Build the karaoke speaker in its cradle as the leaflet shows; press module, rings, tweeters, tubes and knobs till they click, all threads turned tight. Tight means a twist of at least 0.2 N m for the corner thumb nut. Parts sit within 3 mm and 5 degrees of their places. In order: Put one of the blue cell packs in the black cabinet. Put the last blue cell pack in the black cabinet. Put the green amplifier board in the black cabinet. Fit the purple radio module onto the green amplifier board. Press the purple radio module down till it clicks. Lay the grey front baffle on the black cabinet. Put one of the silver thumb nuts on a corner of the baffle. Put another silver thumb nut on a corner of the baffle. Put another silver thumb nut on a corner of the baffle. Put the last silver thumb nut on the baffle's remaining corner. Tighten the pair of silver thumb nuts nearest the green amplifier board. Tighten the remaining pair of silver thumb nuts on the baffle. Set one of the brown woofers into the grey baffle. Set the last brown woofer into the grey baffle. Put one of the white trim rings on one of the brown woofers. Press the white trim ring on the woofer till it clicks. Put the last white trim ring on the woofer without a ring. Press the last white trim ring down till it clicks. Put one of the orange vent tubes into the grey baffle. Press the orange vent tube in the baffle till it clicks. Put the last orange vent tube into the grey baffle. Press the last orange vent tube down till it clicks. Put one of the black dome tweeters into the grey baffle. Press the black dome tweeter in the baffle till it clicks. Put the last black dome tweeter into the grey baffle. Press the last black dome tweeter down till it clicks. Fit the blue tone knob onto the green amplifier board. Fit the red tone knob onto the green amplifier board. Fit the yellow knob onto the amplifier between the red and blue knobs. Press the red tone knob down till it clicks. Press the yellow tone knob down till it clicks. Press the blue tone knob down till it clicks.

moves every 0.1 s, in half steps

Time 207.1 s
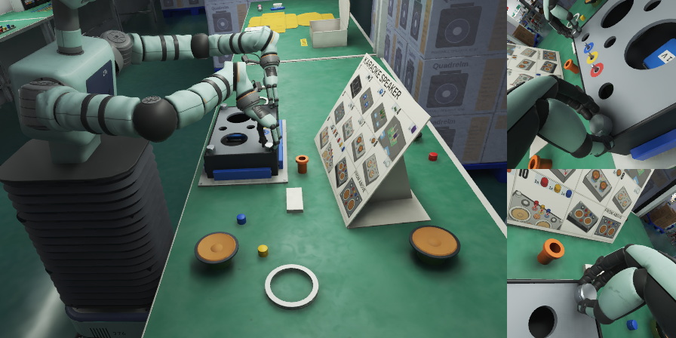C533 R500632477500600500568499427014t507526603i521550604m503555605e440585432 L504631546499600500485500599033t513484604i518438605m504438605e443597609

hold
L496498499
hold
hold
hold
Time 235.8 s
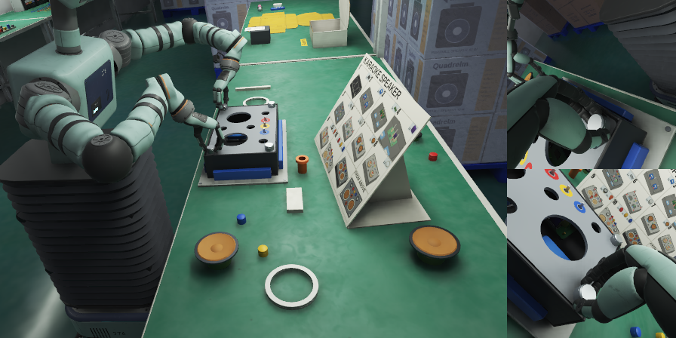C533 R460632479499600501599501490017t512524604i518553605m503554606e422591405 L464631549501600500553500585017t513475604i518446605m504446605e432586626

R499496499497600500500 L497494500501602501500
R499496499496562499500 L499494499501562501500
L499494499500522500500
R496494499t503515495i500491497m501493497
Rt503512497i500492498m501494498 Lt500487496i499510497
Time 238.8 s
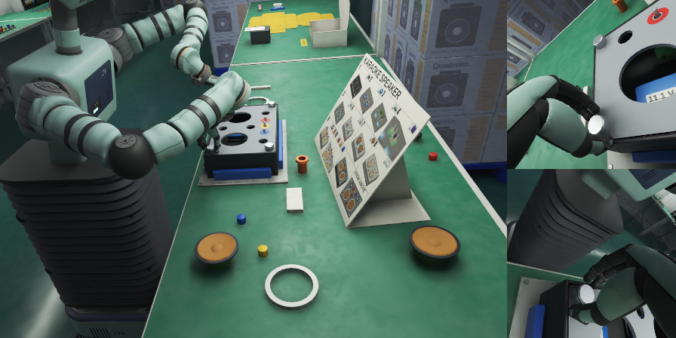C533 R459631478500600500421500561032t513517605i517562606m503562605e430597415 L465631548501600500410501456031t513482604i518438605m503439605e442567609

Rt500506500i500494500m500495500 Lt500495500i500505500m500506500
R497498500497502500500
Rt500505500i500493500m500495500 L497498500500502503500t500495500i500505500m500506500
R497496500500502500500t500501500i500494500m500495500 Lt500496500i500505500m500506500
Ri500494499m500495500 L497496500500502500500t500501500i500505500m500501500
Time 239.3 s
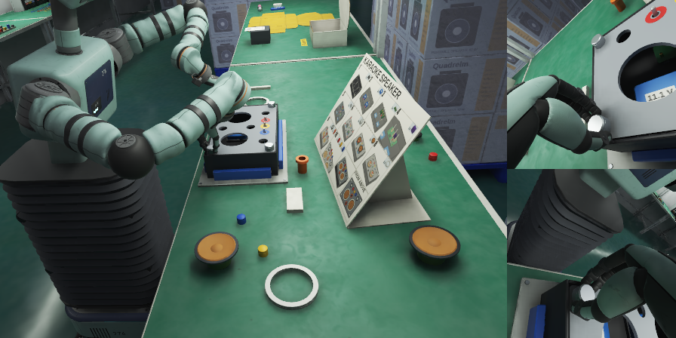C533 R459631478500600499422500562021t513521605i518555606m503555605e430597415 L465631548499600500410499457020t513478605i518445606m503445606e442568610

R497498500500502500500i500499499m500495500 L497496500i500505500
Rt500502499i500497499m500500499 L497498500500502500500t500493498i500504498m500504498
R500496500500502500500t500510498i500493498m500499499 L497498500500504500500t501486497i500508497m500507498
R499496501500506500500t501515496i500489497m500497498 L497496500500506500500t501481495i499511496m500508497
R497496500500510500500t501515496i499488497m500496499 L497496500500510500500t500487497i499508498m500506498
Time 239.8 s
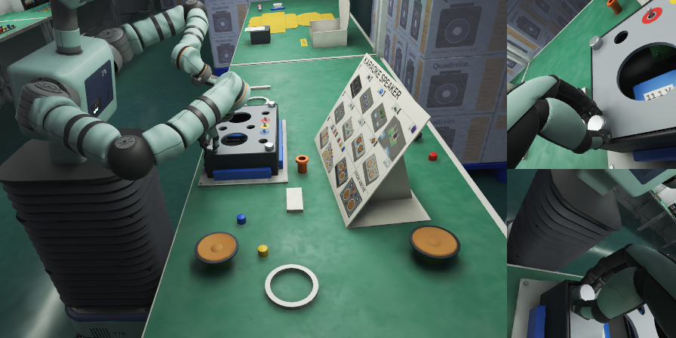C533 R459631478500600499424500565018t513523604i518553605m503554605e429597415 L465631548499600501408499461017t514476604i517447605m503446606e442568611

R497496500499530499500m500496499 L497496500499530499500
R497498503499570499500e463524463 L494496500497568500500
R497498503501598499500t502515496i499488496m500495498 L494496500499596501500
R497496503501606499500t502516495 L494496503500606500500t500486496i500509497
R499496501501606499500t503518494i500487495 L494498503499610499500t500485495i500511496m501507497
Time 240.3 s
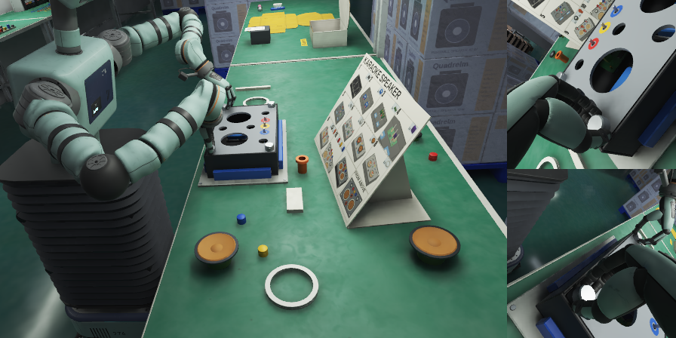C533 R459631479500600499491501600017t512523604i517553606m503554605e419600404 L464631548499600501406498535017t514476604i517446605m503446606e431577627

R499498501501606499500t503519494m501495498 L496498502497610500500t500483494i500512496m501508497
R499498501500606500500i499486495 L497496503497608500500
R499498501500606500500i498487495m501494498e482480484 L499496504497606500500t499483494
R499496501499606499500 L502496504497606500500
R499496499499608499500 L501496501497606500500
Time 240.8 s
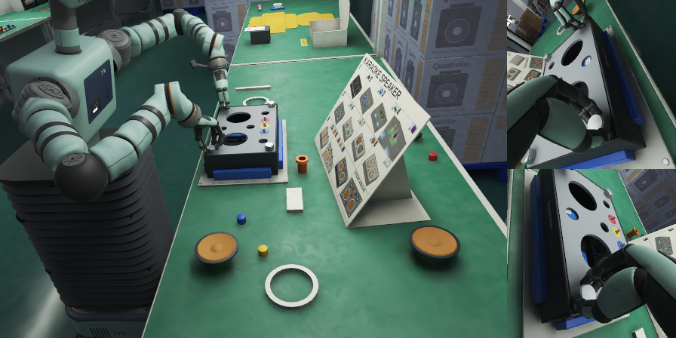C533 R459631479499600499580501560017t512524604i518553606m504555605e412595397 L464631549500600501481499598017t514475604i518446605m503446606e424579634

R500498500499608499500 L501496501499608501500
R500498500499608499500 L499496501499608501500
R499496499499608499500 L499496501499608501500
R497496500499608499500 L499496501499608501500
R499496499497586500500 L497494500500588500500
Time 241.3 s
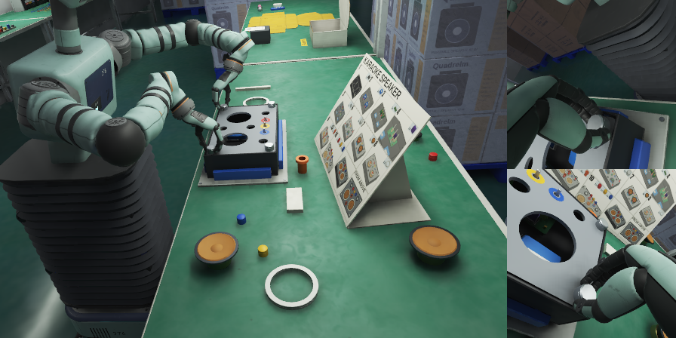C533 R460632479500600501593500464017t512524604i518553606m504555605e428586411 L464632549499600499573501568016t514475604i518446605m503446606e436586621

R496496499496542499500 L499494499501546499500
R496496499497512500500
R496496499t504517494m500493497
hold
Rt502510498i499492498m500496499 Lt499491497i500507498m500505498
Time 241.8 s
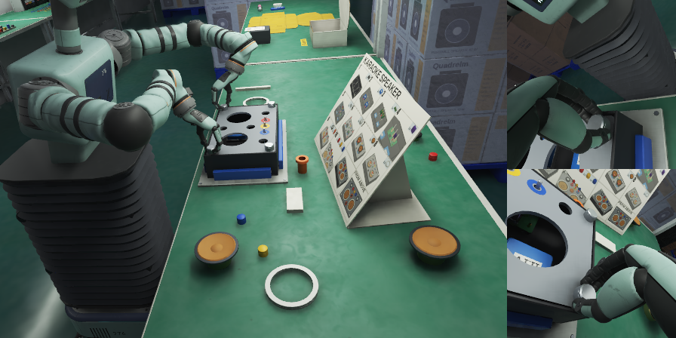C533 R460632479500600500588500453017t513524604i518553606m504554605e432581416 L464632549500600500581500559017t514476604i518446605m503446606e439586617

R496496499497496500500t499501500i500499500m500499500 L497494500500498500500t500499500i500501500m500501500
R496496499497494500500t499499500i500501500m500501500 L497496500500494500500t500501500i500499500m500499500
R496496499499492501500t499499500i500501500m500502500 L499496499501492501500t500501500i500498500m500498500
R497498500499472501500t500498500i500501500m500502500 L499496499501472501500t500501500i500498500m500498500
R497498500500432503500t500497500i500501500m500502500e456574448 L496496499501432499500t500502500i500498500m500498500
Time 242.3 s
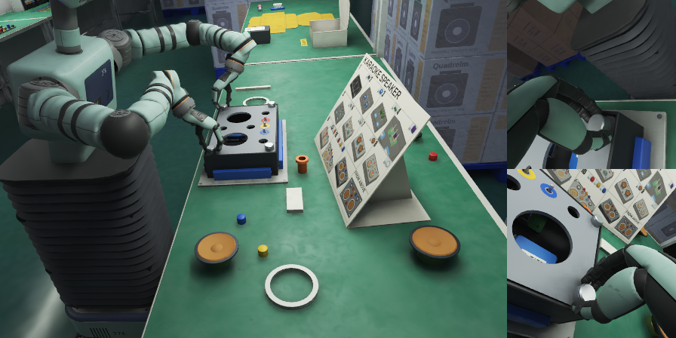C533 R460632480499600499596501471022t513521605i518556606m503557606e430584414 L464631549499600500568500573022t514478604i518444606m503443606e438586619

R494498500501402501500t500494500i500507499m500505500 L496496499501402499500t499506500i500494500m500494500
R494496497501392499500t500496500i500506499 L496496499500392500500t499504500m500495499e448478561
R497496497500390497500 L497496497499392499500t499503500
R498498496499390499500i500501500 L499498499499392499500
R500498497500392500500 L499498499500392500500i499500500
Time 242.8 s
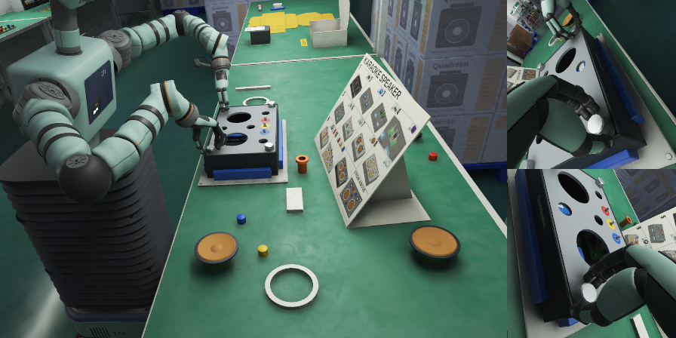C533 R459632479499600498575502566032t512517605i518562605m503562606e413597398 L464631549499600501473498596032t513483604i518438606m503438605e425580633

R501496499503394500500 L497498497500396500500
R499496499501394501500 L497498497500396500500
R499496499501394501500 L499496499499392499500
R499496499501392501500 L501496499499390499500
R499498499500390500500 L503494500500390497500
